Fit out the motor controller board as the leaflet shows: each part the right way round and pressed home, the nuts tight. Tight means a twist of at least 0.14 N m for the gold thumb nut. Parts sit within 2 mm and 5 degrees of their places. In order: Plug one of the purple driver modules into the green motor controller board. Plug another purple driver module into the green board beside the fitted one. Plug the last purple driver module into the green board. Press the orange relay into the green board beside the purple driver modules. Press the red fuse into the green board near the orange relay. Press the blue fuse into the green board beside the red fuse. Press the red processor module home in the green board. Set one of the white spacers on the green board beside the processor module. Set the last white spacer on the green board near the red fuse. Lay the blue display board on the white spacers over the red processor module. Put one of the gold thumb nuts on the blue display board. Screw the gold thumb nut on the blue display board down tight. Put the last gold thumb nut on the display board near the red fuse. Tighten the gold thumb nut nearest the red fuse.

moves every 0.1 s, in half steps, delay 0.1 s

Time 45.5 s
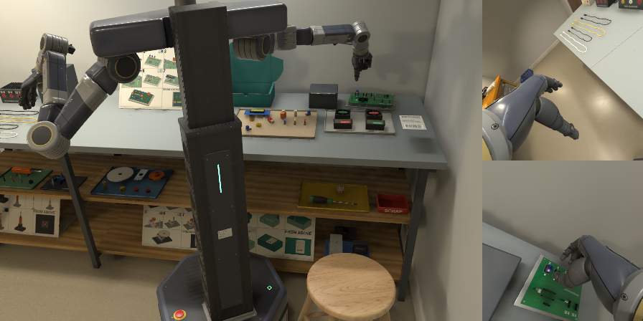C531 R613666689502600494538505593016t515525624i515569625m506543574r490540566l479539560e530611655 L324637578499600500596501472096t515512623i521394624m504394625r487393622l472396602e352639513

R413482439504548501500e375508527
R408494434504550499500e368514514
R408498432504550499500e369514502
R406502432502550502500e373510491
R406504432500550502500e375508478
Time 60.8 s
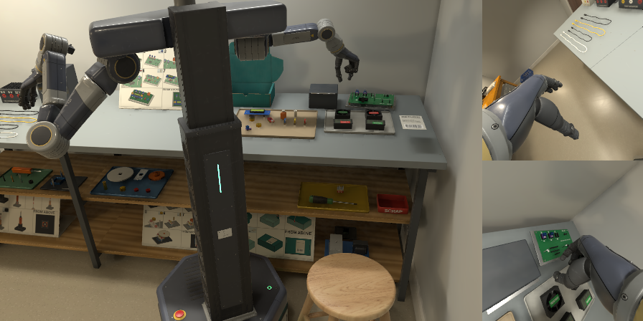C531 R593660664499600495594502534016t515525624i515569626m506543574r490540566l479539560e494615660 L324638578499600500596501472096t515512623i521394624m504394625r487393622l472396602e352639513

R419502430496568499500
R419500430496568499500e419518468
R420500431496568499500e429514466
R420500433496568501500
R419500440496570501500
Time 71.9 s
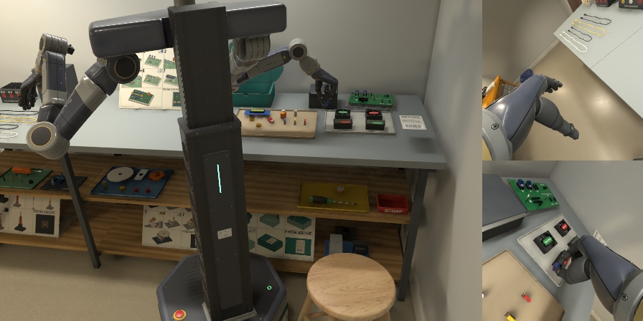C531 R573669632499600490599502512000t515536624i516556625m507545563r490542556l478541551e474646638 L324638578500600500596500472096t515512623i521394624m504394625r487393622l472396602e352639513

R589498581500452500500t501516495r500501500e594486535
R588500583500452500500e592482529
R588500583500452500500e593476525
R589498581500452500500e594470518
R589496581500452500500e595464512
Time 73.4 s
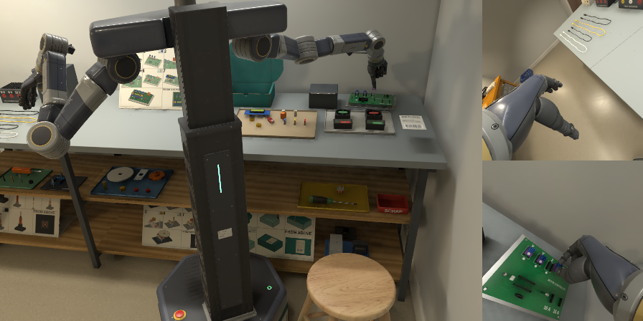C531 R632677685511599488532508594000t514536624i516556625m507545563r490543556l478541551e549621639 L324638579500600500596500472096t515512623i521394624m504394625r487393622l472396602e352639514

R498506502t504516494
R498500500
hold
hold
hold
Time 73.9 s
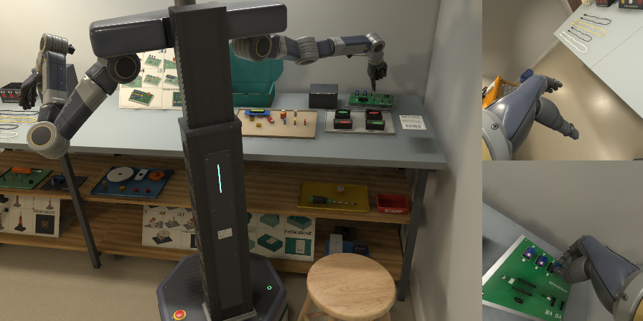C531 R632679686511599489532507594000t515536624i516557625m507545563r490543556l478541551e550622638 L324638579500600500596501472096t515512623i521394624m504394625r487393622l472396602e352639514

hold
R498498498
R496496499
hold
hold
hold
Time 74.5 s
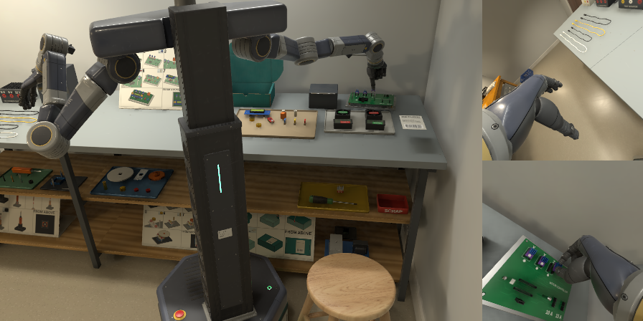C531 R632678686511599489532507594000t516536624i516557625m507545563r490543556l478541551e549622639 L324638578500600500596501472096t515512623i521394624m504394625r487393622l472396602e352639514

hold
hold
Rt501515494
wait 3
R501502496502500500500
R501504496504502499500
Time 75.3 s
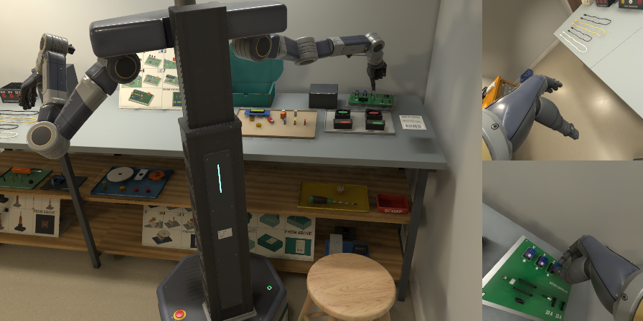C531 R632678686511599489532507594000t515536624i516557625m507545563r490543556l478541551e549622639 L324638579500600500596501472096t515512623i521394624m504394625r487393622l472396602e352639514

R499506496
R498504500
R500504500
R500504498
R499506496
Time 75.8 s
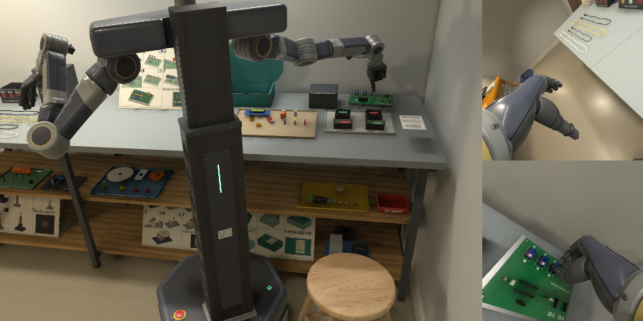C531 R632680686511599490533505594000t515536624i516557625m507545563r490543556l478541551e549623638 L324638579500600500596501472096t515512623i521394624m504394625r487393622l472396602e352639514

R500508498
R500510498
R500516498
R502522498
R502528498
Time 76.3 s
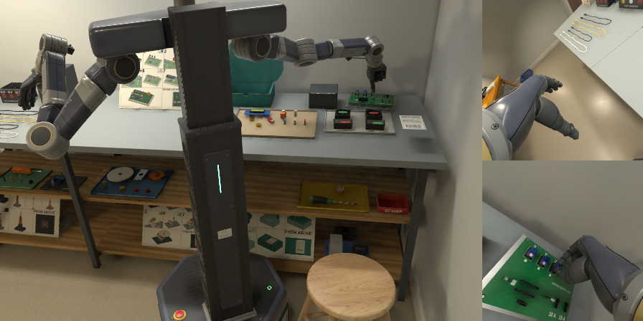C531 R632681686512599491533505594000t514536624i516556625m507545563r490543556l478541551e549623638 L324638578500600500596500472096t515512623i521394624m504394625r487393622l472396602e352639514

R500532498i502487495
R500536500
hold
R500526498t502516495i502485494
R500514500
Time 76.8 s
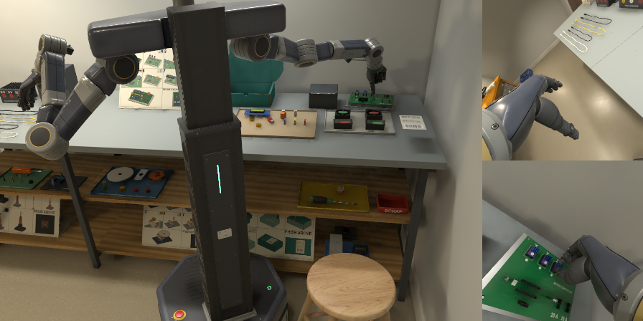C531 R632683686512599491534505594000t514535623i516556625m507545563r490543556l478541551e550624637 L323638578500600501596500472096t515512623i521394624m504394625r487393622l472396602e352639514

R502502500
R502500498
R500502498500500500500
hold
hold
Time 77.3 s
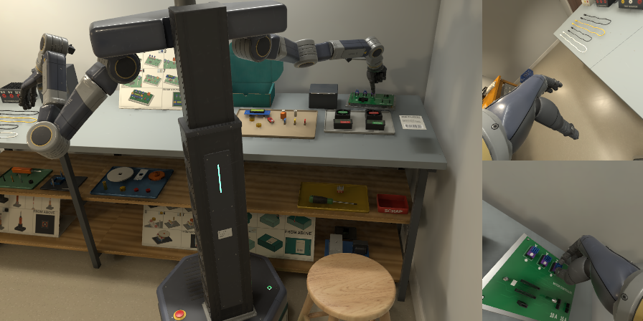C531 R632682686511599490533505594000t515535624i516555625m507545562r490543556l478541551e549624638 L324638579500600500596500472096t515512623i521394624m504394625r487393622l472396602e352639514

Rt500508498i501493498
Rt500499500i500499500
Rt500498500i500501500
Rt500497500i499502500
Rt500497500i499504500
Rt500492500i499510500m500500502r500499502l500499501
Rt501488500i499512500m500497504r500500504l501498505
Rt501486500m500500505r500498506l500499504
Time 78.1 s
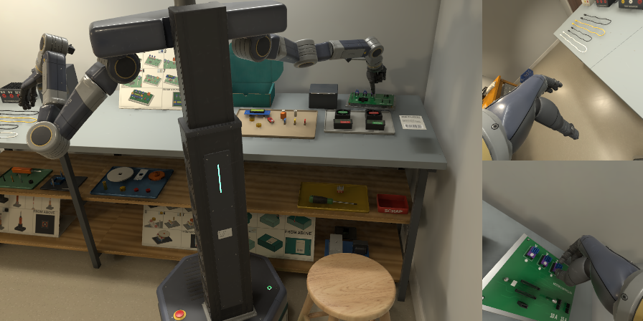C531 R632682686511599490533505594006t514531624i516560625m507545563r490543557l478541551e549624638 L324638578500600500596500472096t515512623i521394624m504394625r487393622l472396602e352639514

Rt501492500m500498505r500499503l500499503
Rt500500501m500500507r500500502l500500502
R500494498t500504500r500500502
R500492498t500504500m500501504l501500502
R500486498r500500502
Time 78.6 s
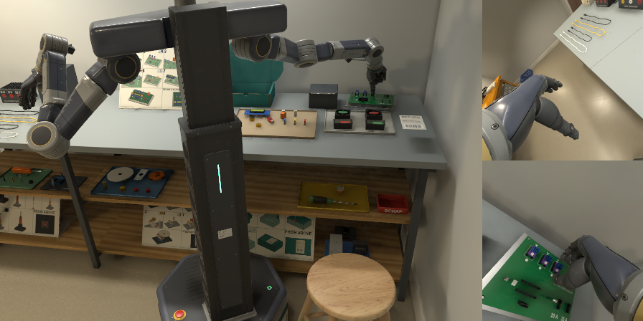C531 R632683686511599490533505594021t515521624i515570625m507543572r490542562l478539556e549624638 L324638578500600500596501472096t515512623i521394624m504394625r487393622l472396602e352639514

R500482498m500500501r500500502l500500502
R500476498l500500502
R500472498
R497456495r500499501
R490434490
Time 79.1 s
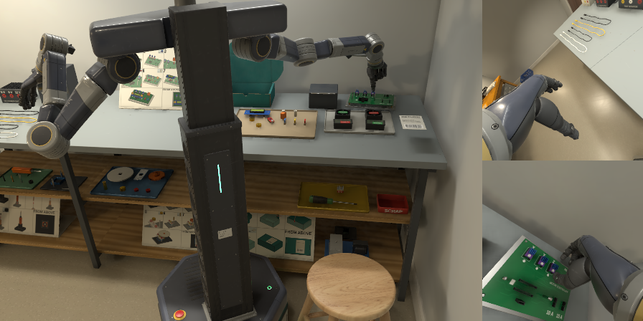C531 R632678686511599490533505594019t515523624i515570625m507543574r490541565l478539559e549623639 L324638579500600500596501472096t515512623i521394624m504394625r487393622l472396602e352639514

R475428479500506500500r500499501e461492535
R455442463500514498500
R440456452500522498500
R428470444499534496500
R421484437499546496500
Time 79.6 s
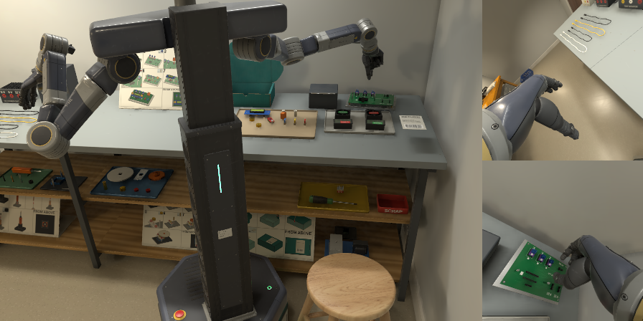C531 R623662679512599490542504590019t515523624i515570625m507543574r490540566l478539559e535625648 L324638579499600500596501472096t515512623i521394624m504394625r487393622l472396602e352639514

R413494431497548497500e390550514
R408500424497546495500e390548501
R405502420495546495500e391550487
R403502423495548497500e396546475
R401502429495550497500e397542467
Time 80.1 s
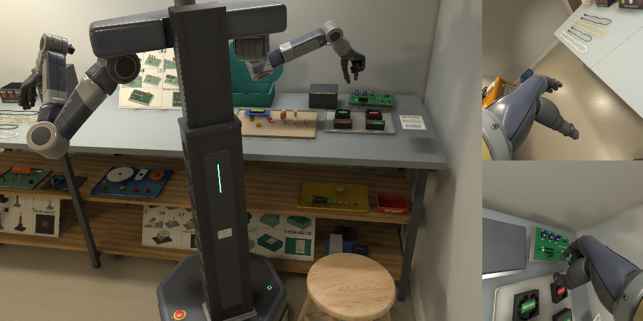C531 R599660660512598484576501564019t515523624i515570625m507543574r490540566l478539559e505639650 L324638578499600500596501472096t515512623i521394624m504394625r487393622l472396602e352639514

R399502438493552497500e397538459
R397500451493554497500e402530454
R395500461491556498500e410520452
R396502475490560500500
R397502488490562502500
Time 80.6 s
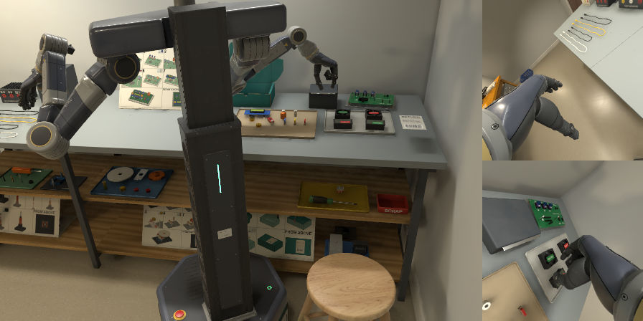C531 R570660644506597475598499521019t515523624i515570625m507543574r490540566l478539559e477648638 L324638578500600500596500472096t515512623i521394624m504394625r487393622l472396602e352639514

R400504499490564502500
R405506506490564502500
R415512506491566504500e460456513
R428522505491566504500e455430530
R438542507493546504500e450434517
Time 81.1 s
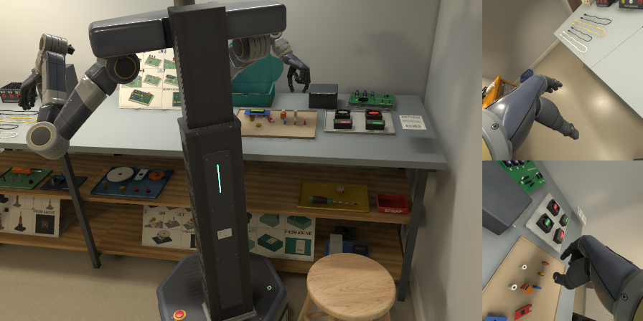C531 R543661643487595470592500462019t515523624i515570625m507543574r490540566l478539559e463644633 L324638578500600500596500472096t515512623i521394624m504394625r487393622l472396602e352639514

R446564506e447452491
R464568504e461480480
R486560501e488506482
R500544500e502514489
R504528499e503510493
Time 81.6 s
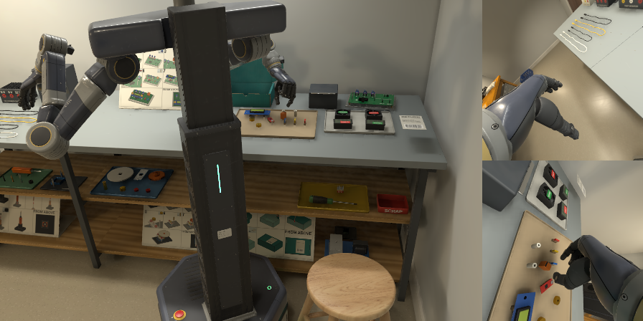C531 R530676645480593470583500444019t515523624i515570625m507543574r490540566l478539559e453635632 L323638578500600500596500472096t515512623i521394624m504394625r487393622l472396602e352639513

R502514500e502504498
hold
R502500498
hold
hold
hold
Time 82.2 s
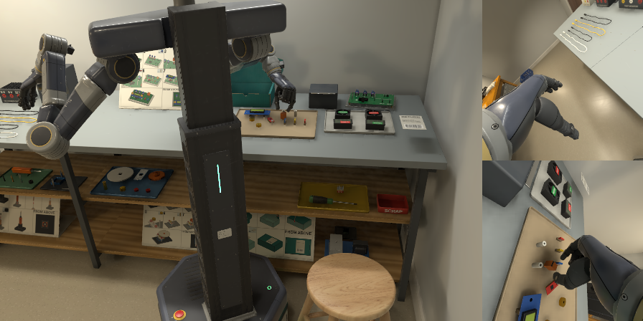C531 R530680645480593470583500444019t515523624i515570625m507543574r490540566l478539559e453637631 L324638578500600500596500472096t515512623i521394624m504394625r487393622l472396602e352639513

hold
R504502499
hold
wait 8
R502512502500502500500t500504500i500495500
R502524502500504502500
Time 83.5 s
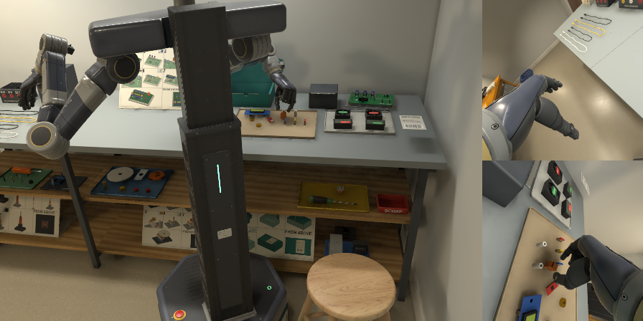C531 R530681645480593470583500444019t515523624i515570625m507543574r490540566l478539559e453637631 L324638578500600500596500472096t515512623i521394624m504394625r487393622l472396602e352639513

R502526500t500504500
R502520500i501497500
R502512500t500507499i501492498m500500499r500500498l500500499
R502506500t500501500i500498500m499500501r499500500l500500501
Ri499502500r500500501
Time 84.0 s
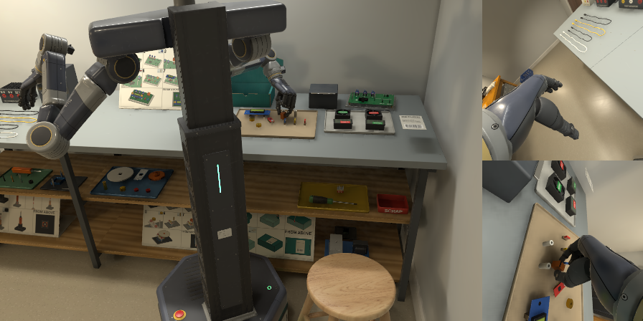C531 R530686645479593471582500442007t515530624i516561625m507543573r490540565l478539559e454639631 L324638578500600500596500472096t515512623i521394624m504394625r487393622l472396602e352639513

Rr500500501
hold
hold
hold
hold
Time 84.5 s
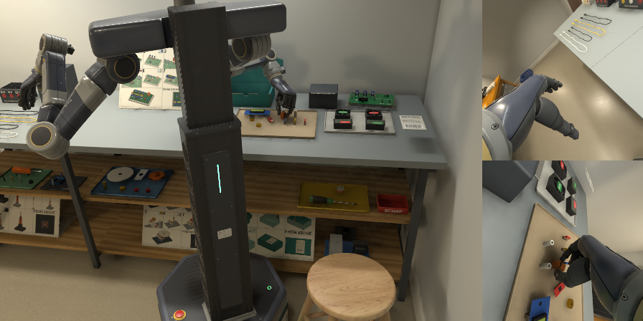C531 R530686645479593471582500442011t515528624i515565625m506543575r490540566l478539560e455639631 L324638578500600500596500472096t515512623i521394624m504394625r487393622l472396602e352639513

Rt499505500i500496500
hold
Rt500504500
Rt500504500i500496500
Rt501500500i500499500
Rt501508497i501492497m500500498r500500499l501500499
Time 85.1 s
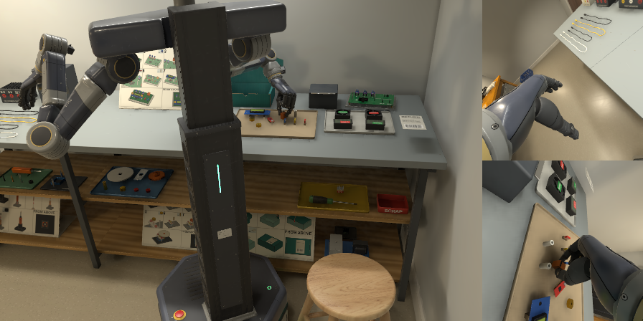C531 R530686645479593471582500442004t515533624i515561626m506543575r490540566l478539560e455639631 L324638578500600500596500472096t515512623i521394624m504394625r487393622l472396602e352639513

Rt502516494i503484494m500500497r500500497l501500497
Rt502522492i504480492
Rm500500497r500500497l501500497
Rm500500497r500500497l501500497
Ri502480492m500500497
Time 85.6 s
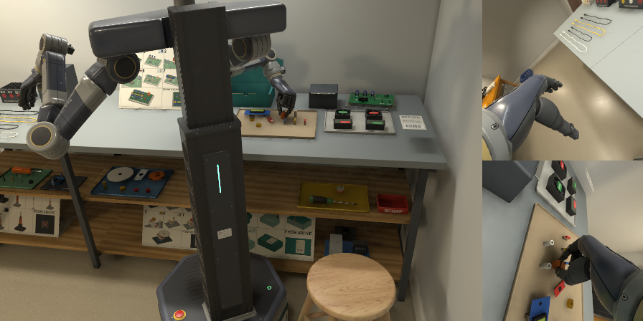C531 R530686645479593471582500442002t514535624i518559625m506543571r490540563l479539557e455639631 L324638578500600500596500472096t515512623i521394624m504394625r487393622l472396602e352639513

R502494498m501500497r500500497l500500498
R502486498t505519492i500480491m501500497r500500497l500500498
R502478500
R506470499t508519493m500500497r500501497l500501498
R516452499e502480520
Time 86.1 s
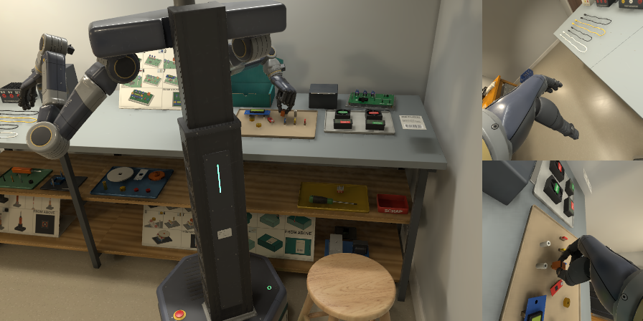C531 R530682645479593471582500443002t513535623i517559625m507543567r490540559l479540553e454638631 L324638578500600500596500472096t515512623i521394624m504394625r487393622l472396602e352639513

R533440499500496500500i502482492m500500497e511476530
R557450500500480500500e518488527
R578466500500462500500i503482493m500501498r499501499l500501499e525502519
R590480501500448500500e525512513
R596490500500442500500e527516511
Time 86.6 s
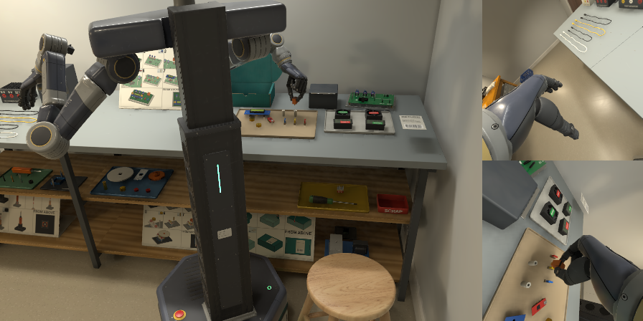C531 R544670645485593467592501460002t518534624i516559625m507544563r490541557l478541552e458634637 L324638578500600500596500472096t515512623i521394624m504394625r487393622l472396602e352639513

R600496501502442498500t501520492m500501500r500502499e536514515
R607498503502442498500e546510523
R610500507500444498500e558506530
R609502513502446500500
R609502521502446500500
